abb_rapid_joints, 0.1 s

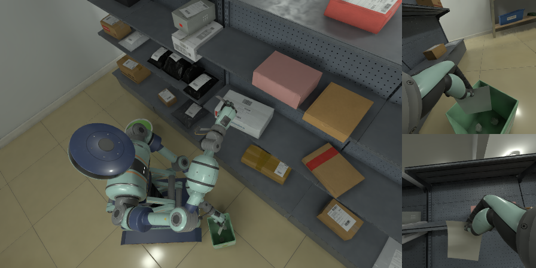R joints 116 15 -80 78 -100 16 -112, 570 182 1242, 9 92 -39, 68 23 69, 0, tips 14 41 124, 17 51 125, 6 45 62, -10 43 55. L joints 41 -10 -101 39 -10 -24 106, 489 -189 355, 4 -33 -94, -94 30 -14, 0, tips 14 -42 125, 16 -55 126, 6 -45 63, -10 -44 55. Torso joints 182. Camera 527 -483 2091, -8 52 -85, 99 -3 -10
T_ROB_R: MoveAbsJ [115.7,14.9,-80.5,78.1,-100.4,15.8,-112.4], vmax, fine, tool0;
T_ROB_R: g_MoveTo 0.0;
T_ROB_R: Set_thumb [14.5,41.4,123.7];
T_ROB_R: Set_index [16.8,51.1,124.6];
T_ROB_R: Set_middle [6.3,45.0,62.4];
T_ROB_R: Set_ring [-10.1,43.0,55.3];
T_ROB_L: MoveAbsJ [41.2,-10.3,-100.6,39.4,-10.4,-24.0,106.5], vmax, fine, tool0;
T_ROB_L: g_MoveTo 0.0;
T_ROB_L: Set_thumb [14.4,-42.0,124.9];
T_ROB_L: Set_index [16.2,-54.7,126.3];
T_ROB_L: Set_middle [6.4,-44.9,62.8];
T_ROB_L: Set_ring [-10.3,-43.7,55.5];
Set_torso [182.3];

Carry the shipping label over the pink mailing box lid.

T_ROB_R: g_MoveTo 0.4;
T_ROB_R: Set_thumb [16.8,55.2,118.6];
T_ROB_R: Set_index [18.9,38.6,119.3];
T_ROB_R: Set_middle [6.3,44.9,63.1];
T_ROB_R: Set_ring [-10.1,42.6,55.7];
T_ROB_L: Set_thumb [15.5,-40.3,124.8];
T_ROB_L: Set_index [16.2,-56.1,125.8];
T_ROB_L: Set_middle [6.4,-44.4,63.4];
